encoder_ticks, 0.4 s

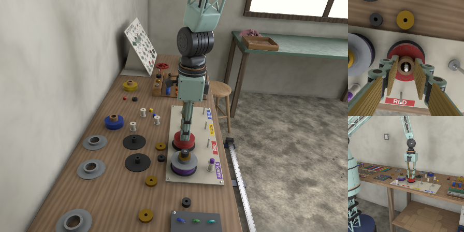R joints 58 48 118 0 14 -58, 386 -569 78, 0 0 -100, 0 -100 0, 32. Torso joints 228. Base. Camera 435 146 610, 0 -84 -55, -100 -4 6
2708,2590,3391,2048,2209,1389,32,228,0,0,2048

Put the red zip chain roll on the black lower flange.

2708,2596,3391,2048,2203,1389,23,228,0,0,2048
